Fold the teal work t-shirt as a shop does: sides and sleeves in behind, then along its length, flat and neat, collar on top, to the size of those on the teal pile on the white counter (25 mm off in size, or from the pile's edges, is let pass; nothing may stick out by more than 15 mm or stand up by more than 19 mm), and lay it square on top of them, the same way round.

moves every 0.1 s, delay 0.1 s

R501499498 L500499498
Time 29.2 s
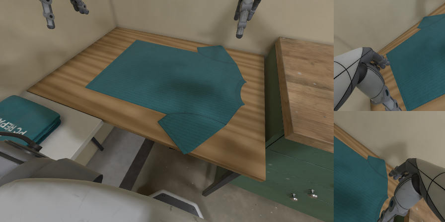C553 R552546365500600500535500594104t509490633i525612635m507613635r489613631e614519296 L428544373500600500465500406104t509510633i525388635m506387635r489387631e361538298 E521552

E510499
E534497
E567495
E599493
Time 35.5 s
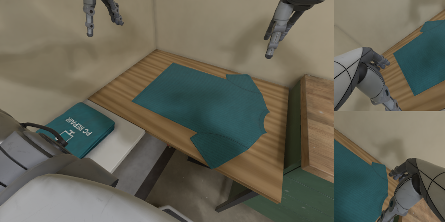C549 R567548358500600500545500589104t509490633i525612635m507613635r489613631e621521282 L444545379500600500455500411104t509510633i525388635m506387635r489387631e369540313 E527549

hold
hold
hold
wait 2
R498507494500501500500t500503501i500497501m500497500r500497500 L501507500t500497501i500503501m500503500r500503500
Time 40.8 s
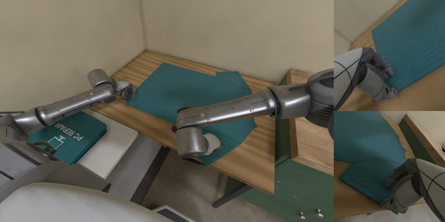C549 R540646321502600501585498552030t515528634i525574635m506574635r489575631e591555307 L446646399501600502455503411030t515472634i525426635m506427635r489425631e376595308 E526549

hold
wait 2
R500501499 L500500499
R500502499 L500501499
R501503499t500500499 L500501498
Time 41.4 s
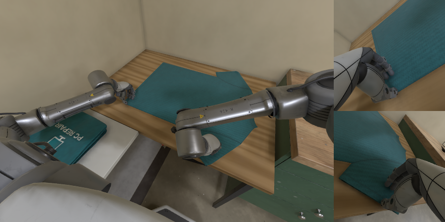C549 R540647321503600502585497552030t515528634i525574635m506574635r489575631e590555307 L446647399501600503455503411030t515472634i525426635m506427635r489425631e376596308 E526549

R501504499 L501502499
L501502499
Rr500499500 Lm500499500
Rt500506499i500496499m500498499r500495500 Li499500500
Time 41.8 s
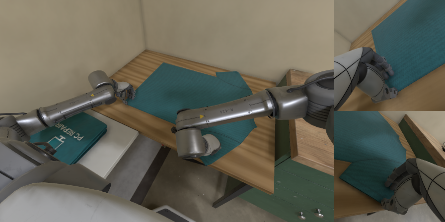C549 R540647321502600502585497552030t515528633i525574635m506574635r489574631e590556307 L446647399501600503455503411030t515472634i525426635m506427635r489425631e376596308 E526549

Rt501514497i499492498m500496499
Rt502523494i499487497m500493498r500496500 Lt500499500i500501500m500501500r500502500
R501501500t503532487i498482494m500490497r500498500 L501501500t500495499i500503500r500504500
R502500500t503529486i499483493m500489496r500497500 Lt502479494i499511497m500505498r500505500
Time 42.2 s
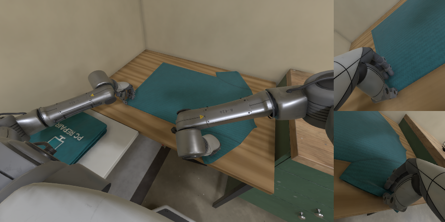C549 R540647321503600502585497552001t519547628i524563633m506567633r489569631e590556307 L446647399501600503455503411028t515472634i525427635m506427635r489427631e376596308 E526549

R502499500t501519491i499486495m500492498r500496500 L501500500t504465487i498519494m500509497r500504500
R502499499t501518492r500496500 L501500500t504462482i498522492m500512496r500503500
R502499499t501517492m499494499r500496500 L501499500t502475487i499516494m500510497r500503500
R503499500t501517493i498485495r500496500 L501499500t502477488i498518493m500509498r500504500
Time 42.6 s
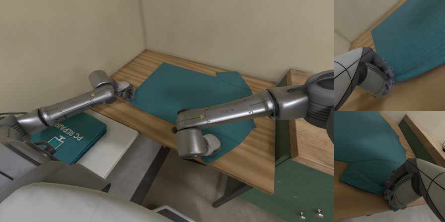C549 R541647322503600502585496552000t519549629i525564634m506563633r489565631e591556307 L447647400501600503455503411000t519449628i525436633m506435633r489432631e377596308 E526549

Rt501515493r500496500 L502499501t502477487i497520492m499509497r500504500
R502500500t501519491i497483494m500493498 L502499501t502476487i497521492m499510497r500504500
R502500501t502521489i497482493m500492497r500498500 L501500501t502475486i497522491m499511496r500504500
R503500500t502525487i497480492m500491497r500498500 L501500501t502475485i497523490m500511496r500504500
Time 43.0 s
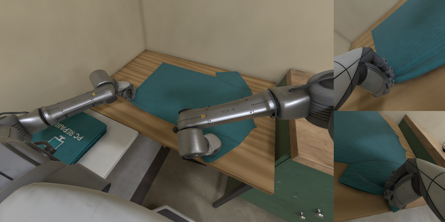C549 R542647322503600502585496552000t519548630i524563634m506562633r489561631e591555306 L447647401501600503455503411000t519448628i526437634m506436634r489436631e377597309 E526549

R503500500t503529484i497477490m500490496 L502500501t503474485i496523490m500512496r500504500
R502500500t503530483i497476489m500490496r500498500 L502500501t502477486m500511496
R502500500t503530482m500489495r500498500 L501500501t502477486i500522490
R502500500t503530483i492480491m500488495r500498500 Lt502476485i500523489m500510495r500501500
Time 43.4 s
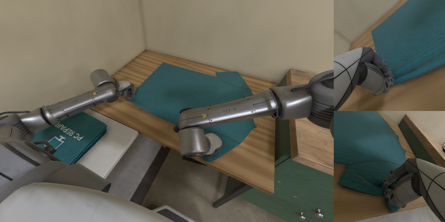C549 R543647323503600502585496552000t519551630i528560634m506561634r489558631e592555306 L448647402501600503455503411000t520445628i523438634m506440634r489441631e378597310 E526549

Rt503529482i493479490r500498500 L501500500t502476485r500501500
Rt503529483i495476489m500487495 L501500499t502476485m500511495r500502500
Rt503529482 Lt502476486r500501500
Rt503530482m499487494r500499500 Lt502476485
Rt504530482i496474488 Lt502476485
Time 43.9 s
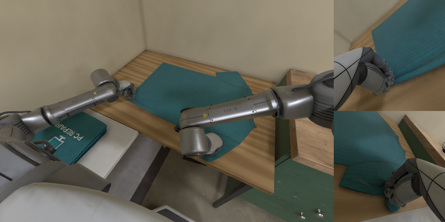C549 R543647323503600502585496552000t519551630i525562636m506560635r489556632e592555306 L448647402501600503455503411000t520445628i523438635m506440634r489443631e378597310 E526549

Rt504531481m499487494r500499500 Lt502476485i497524489r500501500
Rt504531481i496474487 Lt502476485
Rt504531481m500486494r500499500 Lt502475485
Rt504531481 Lt502475485m500511495
R500500499t504532481 L500500499t502475485m500512495r500501500
R500494499500499501500t504532481 L500497499499500501500t502475484
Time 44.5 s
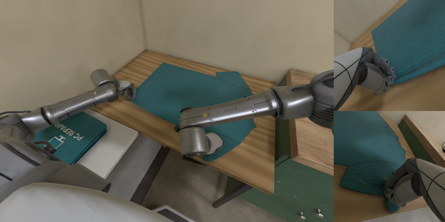C549 R543647323503600502585496552000t519551630i525561636m507560635r489555632e592555306 L448647402501600503455503411000t520444628i528440635m506440634r489443631e378597310 E526549

R501487500500498502500t504532481i495473487 L500494499498500501500t503475484i493523489
R502482501499497502500t504532480r500499500 L501492500497500501500t503474484m500513494r500501500
R503480502498497501500t504532480m499485493 L502490501497500502500t503475484
R503479503498497501500t504532480 L502489501497500502500t503475484i495526487
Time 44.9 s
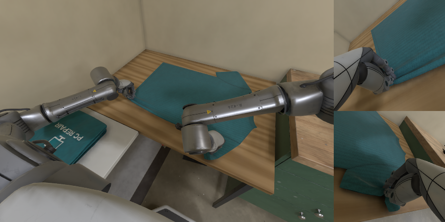C549 R543641323501600501584499555000t519551631i526561636m507560635r489554632e595549305 L448645402500600499455499411000t520443628i525438636m506440635r489445631e379594313 E526549

R504478505499496501500t504533480r500499500 L502489501496500502500t503475484
R505478507498496501500t504533480 L502489503496500502500t503475484
R506478509498496501500t504533480 L502489504496500502500t503475484
R507478512498496501500t504533480 L503489504496500502500t503475484r500501500
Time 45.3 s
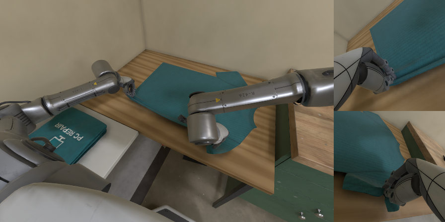C549 R545632326500600498580501559000t519551631i527561636m507560635r489553632e600540303 L449641403497600493455493411000t520443628i526439635m506440635r489445631e380590318 E526549

R508477514498495501500t504533480 L503488505496500502500t503474484
R510477516499495501500t504533480 L504489506496500502500t503474484
R511478518499495502500t504533479i493473486 L504489506496500502500t503474483m500514493
R513480521498495502500t504533479m498484492 L505490507495500503500t503474483
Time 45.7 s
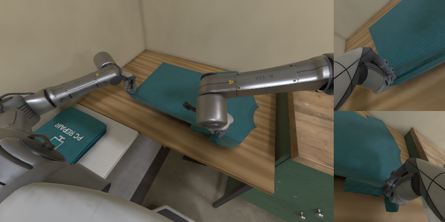C549 R548624332499600496577504564000t519552631i527561636m508561636r489553632e604534300 L449637405494599488455487412000t520443628i527439635m506440635r489446631e382588322 E526549

R514481524498495501500t504533479 L506490508495500503500t503474483
R515482526498495501500t504533479 L506491510495500502500t503474483
R516484527498495502500t504533479 L505492510495500502500t503474483
R517487529498495502500t504532479 L506493511495500503500t503474483
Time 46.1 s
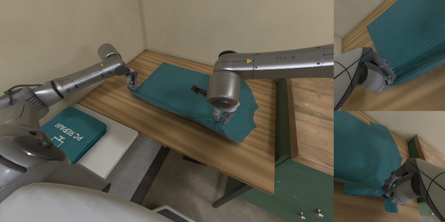C549 R554615344497600492571508570000t519552631i527561636m506561636r489553632e610528294 L452633409491597479456477413000t520443629i527439635m506440635r489446631e389585331 E526549

R517489530499495502500t504532479 L507494511495500503500t503474483
R518492532499495502500t504532479 L507495512496500503500t503474483
R517495530499495502500t504532479 L506496510496500503500t503474483
R511497518t504532479 L505497506t503474483
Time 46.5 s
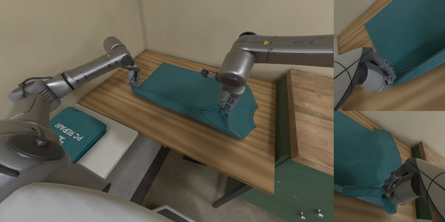C549 R561611358495599488565512575000t519552631i527561636m506560636r489553632e612529293 L454631415486595472457469415000t520443628i527439635m506440635r489446631e397584338 E526549

R504498505t504532479 L502498501499500500500t503474483
R500499498501499500500t504532479 Lt503474483
Rt504532479 Lt503474483
Rt504532479 Lt503474483
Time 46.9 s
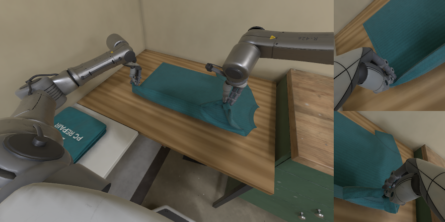C549 R563611361494599488563513577000t519552631i527561636m506560636r489553632e613530293 L455631416486594470457467416000t520443628i527439635m506440635r489446631e398584338 E526549

Rt504532479 Lt503474483
R501499499t504532479 Lt503474483
Rt504532479 Lt503474483
Rt504532479 Lt503474483
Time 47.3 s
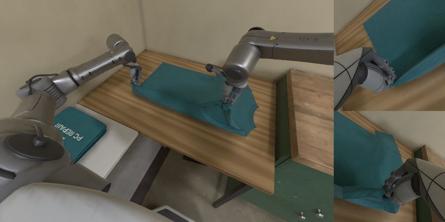C549 R563611361494599488563513577000t519552631i527561636m506560636r489553632e613530292 L455631416486594470457467416000t520443628i527439635m506440635r489446631e398584338 E526549

Rt504532479 Lt503474483
Rt504532479 Lt503474483
Rt504532479 Lt503474483
Rt504532479 Lt503474483
Rt504532479 Lt503474483
R503500504t504532479 L501499501499500501500t503474483
R510500517499497501500t504532479 L504499506497500502500t503474483
R516502528498495502500t504532479 L507500510496500502500t503474483
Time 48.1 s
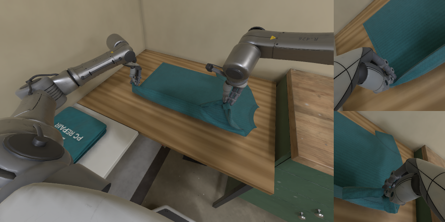C549 R563611362494599488563513577000t519552631i527561636m506560636r489553632e613530293 L455631416486594470457466416000t520443628i527439635m506440635r489446631e399584339 E526549

R519505533498494502500t504532479 L508501512495500502500t503474483
R518507532499495502500t504532479 L507501511495500503500t503474483
R516508529499495502500t504532479 L506502510495500503500t503474483
R515511527499495502500t504532479 L505503509496501503500t503474483
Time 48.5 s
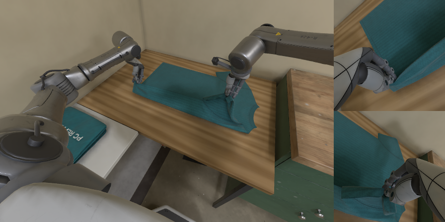C550 R570613375493598484556517581000t519552631i527561636m506560636r489553632e611535295 L457632421483591462459459419000t520443628i527439635m506440635r489446631e407583345 E526549

R515513526499495502500t504532479 L506504509496501503500t503474483
R514516523499495502500t504532480 L506505508496500502500t503474483
R513517521500495502500t504532480 L505506507496500502500t503474483
R511518519500495502500t504532480 L505506506496500503500t503474483
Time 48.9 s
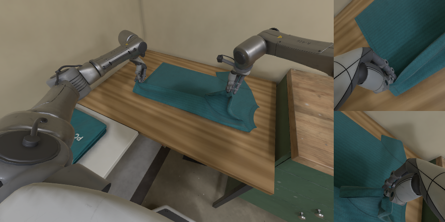C550 R577620388491597479549522584000t519552631i527561636m506561636r489553632e606546299 L459635425479587455460451423000t520443628i527439635m506440635r489446631e420582351 E526549

R509519516500495502500t504532479 L504506505496500503500t503474483
R508519514500495502500t504532479 L503506504496500502500t503474483
R507520511500496502500t504532480 L503507503496500502500t503474483
R506519509499496502500t504532480 L503507502497500502500t503474483
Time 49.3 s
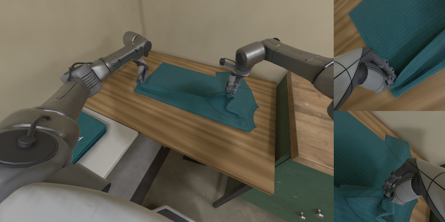C550 R580627394490597477542525587000t519552631i527561636m506561636r489553632e601553301 L461637428477583450461445426000t520443628i527439635m506440635r489446631e427581353 E526549

R505519506499496502500t504532480 L503506502497500502500t503474483
R504518505500496502500t504532480 L502506501497500502500t503474483
R503518502500497501500t504532479 L502506500497500502500t503474483
R502516501500497501500t504532479 L501506499497500502500t503474483
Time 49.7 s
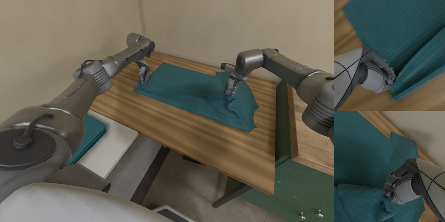C550 R583637399488596475536528589000t519553631i527561636m506561636r489553632e593563304 L461641429474579445463439430000t520443628i527439635m506440635r489446631e439579356 E526549

R501515500500497501500t504532479 L500505499498500502500t503474483
R501512498500498501500t504532480 L501503498498501501500t503474483
R500506497500499501500t504532480 L501501496499501501500t503474483
Rt504532479 Lt503474483
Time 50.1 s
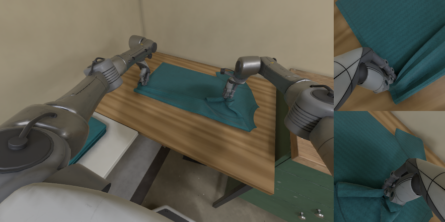C550 R583643399487596473532529590000t519553631i527561636m506561636r489553632e588568305 L462644430473576442464436433000t520443628i527439635m506440635r489446631e447577358 E526549

Rt504532479 Lt503474483
Rt504532479 Lt503474483
Rt504532479 Lt503474483
Rt504532479 Lt503474483
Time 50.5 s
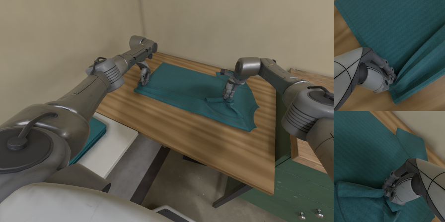C550 R583643400487596473532529590000t519553631i527561636m506561636r489553632e588568305 L461644430472576442464436432000t520443628i527439635m506440635r489446631e446578358 E526549

R501498495t504532479 Lt503474483
R500497494t504532479 Lt503474483
Rt504532479 Lt503474483
Rt504532479 Lt503474483
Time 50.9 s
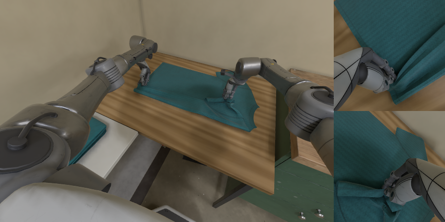C550 R583643399487596473532529590000t519553631i527561636m506561636r489553632e590567304 L462644430472576442464436432000t520443628i527439635m506440635r489446631e446578358 E526549

Rt504532479 Lt503474483
Rt504532479 Lt503474483
Rt504532479 Lt503474483
Rt504532479 Lt503474483
Rt504532479 L501498498t503474483
Rt504532479 L502498500t503475484
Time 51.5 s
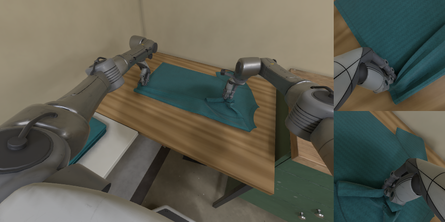C550 R583643399487596473532529590000t519553631i527561636m506561636r489553632e590567305 L462644430472576442464436432000t520443628i527439635m506440635r489446631e448577358 E526549

Rt503527483i493476488m500486493r500501500 L505500498t502479487i494523489m499512494r500499500e533485505
R501499499501500499500t500512494i495485494m500491496r500503500 L504499497t499493497i496514495m500507497r500497500e527481505
R500498500502500499500t498492502i497498498m500500499r500508500 L500495499502500500500t497513504i498502499m500499499r500492500e516485504
R500498501502500499500t498487504i498501500m500501500r500506500 L499495500503499499500t497518506i499499500m501498500e504494503
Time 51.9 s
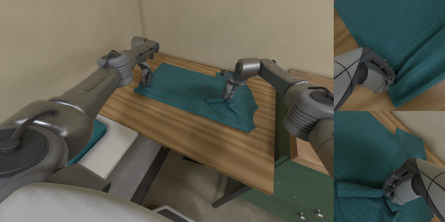C550 R583644400488596475532528590000t519551631i526562636m506560636r489556631e589568305 L463645432472577442464436432000t520444629i526438636m506441635r489443631e457571359 E526549

R501498502502500499500t497485504i498500499m500502499r500507500 L501497499t496522506i499499499m501496500r500494500e495499500
R500498502503500499500t498488503i499502500m500503500 L502497499503500499500t496522506i499498500m501496500r500497500e491500501
R501498503503500499500t499495500i500503500m500503500r500504500 L502497500503500498500t498509501i499497500m500496500r500496500
R501497505504500498500i500503500m500503500r500503500 L503497501504500498500t500501500i500497500
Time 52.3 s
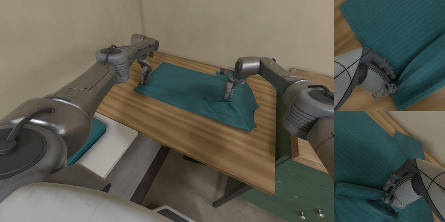C550 R584643402489597477532525591010t516536635i524562635m506563635r489563631e588568305 L463644434473579445464439430014t516466635i525437635m507436635r489437631e455569360 E526549

R501499505504500498500t500500499i500503500r500503500 L504498502505500498500t500499499i500497500m500497500r500497500e502502501
R501497507504500498500t500499500m500502500 L505496503505500498500r500498500e491500500
R500495507504500498500t500497500i500503500m500503500r500503500 L504494503505500498500t500502500i500497500m500497500r500497500e490498501
R500492506505500498500t499494500i500506500m500506500r500506500 L504492504505500497500t499505500i500494500m500495500r500494500e496498500
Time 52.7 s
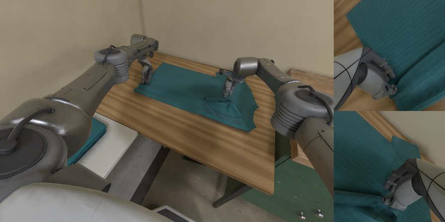C550 R584643407491598482533520592014t516535634i524566635m506566635r489566631e581568307 L465644438476583450462444426017t516466634i525433635m507433635r489433631e454569360 E526549

R501488505505500498500t499493500i500507500m500508500r500508500 L505488504505500497500t499506500i500493500m500494500r500493500e494496500
R502485504505500498500e490496503 L505483503505500498500e486494501
R500480503504500498500 L503478501506500498500
R500475500503500498500 L500475499506500497500m500499500
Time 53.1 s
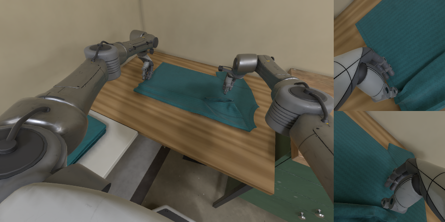C550 R584638412494599489533513593029t515528634i525573635m507574635r489574631e578567308 L467638442479587456460451422029t515472634i525426635m507427635r489426631e447566360 E526549

R500479497502500499500 L500479498504500497500
L501489497
R501497496
hold
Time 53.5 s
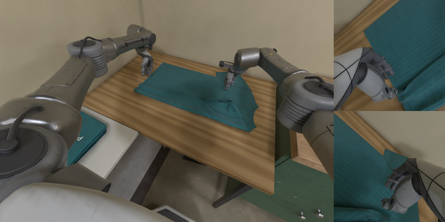C550 R585632413496599491534510594029t515528634i525573635m507574635r489575631e583563308 L468632442481590460459456420030t515472634i525426635m507426635r489426631e437562360 E526549

hold
L499498497501500500500
hold
R499497494
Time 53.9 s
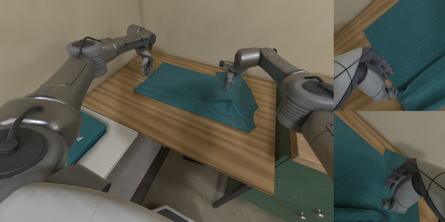C550 R585632413496599491534510594029t515528634i525573635m507574635r489575631e583563307 L467632442481590461459457420030t515472634i525426635m507426635r489426631e436562359 E526549

L501499497
R500498495
hold
hold
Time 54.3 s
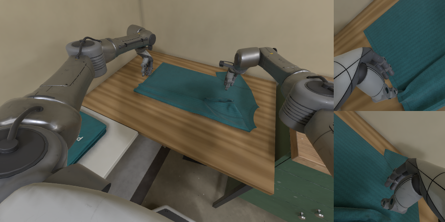C550 R585632412496599491534510594029t515528634i525573635m507574635r489575631e584562307 L467633442481590461459457420030t515472634i525426635m507426635r489426631e436563359 E526549

R496498486501499500500 L496498490
R493498476 L493498482501500499500
R494498469501498500500 L490498477503500499500
R492499468501498500500 L488498475503500499500
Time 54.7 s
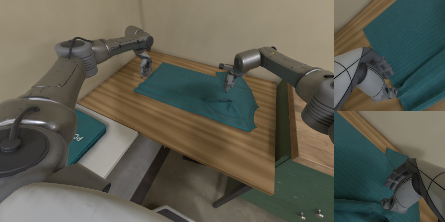C550 R582632405496600492532508594029t515528634i525573635m507574635r489575631e599558302 L465633437481591463458458419030t515472634i525426635m507426635r489426631e423562356 E526549

R491501467501498500500 L488500475502499498500e467495488
R491502468501498500500 L489501476502500498500
R493503470501497500500 L490503477502500498500
R494504473501497500500 L491503480503500498500
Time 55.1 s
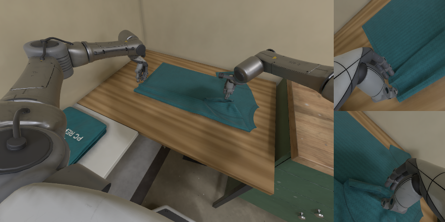C549 R579633392497600495529506596029t515528634i525573635m507574635r489575631e611552296 L460634427483593467458463418030t515472634i525426635m507426635r489426631e408559351 E526549

R495505477500498500500 L493504483
R496507481500498500500 L494506486501500499500
R497513485 L496511489501500499500
R499519488 L497516491
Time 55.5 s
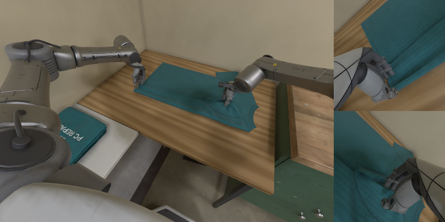C549 R577636385498600496526505596029t515528634i525573635m507574635r489575631e615551294 L458637422485594469457466417030t515472634i525426635m507426635r489426631e403559348 E526549

R499521491 L498517494
R499519494 L499516496
R500511502 L501509501
R501503509 L504502505
